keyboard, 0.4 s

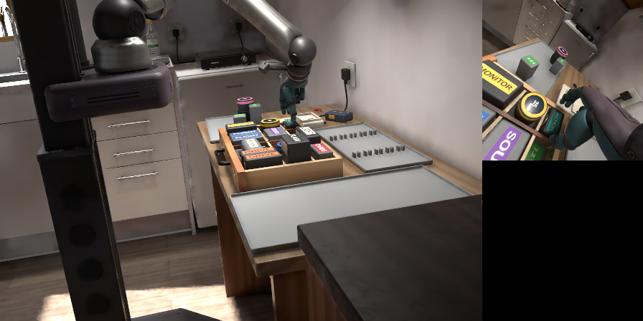R 114 351 1479, -1 100 8, -16 -8 98, 66, tips 15 6 124, 24 87 125, 6 88 125, -10 40 66, -21 39 59. Base. Camera 1195, -3 31 95, 100 10 0

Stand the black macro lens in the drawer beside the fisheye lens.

> a27 r29 w52 k1 e2 x1
